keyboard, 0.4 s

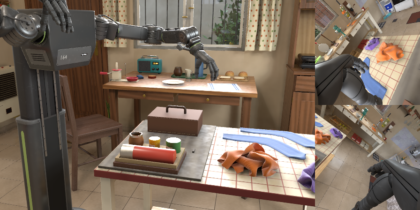R -268 20 837, 0 100 0, 88 0 -48, 81, tips 13 -10 103, 18 89 104, 3 90 105, -11 90 102, -24 88 86. L 205 238 1324, 1 100 -1, -76 1 65, 66, tips 12 1 104, 18 -79 105, 3 -78 105, -11 -79 102, -23 -80 89. Base. Camera 1305, 0 26 96, 100 0 0

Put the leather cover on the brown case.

R> s1 L> w2 x1
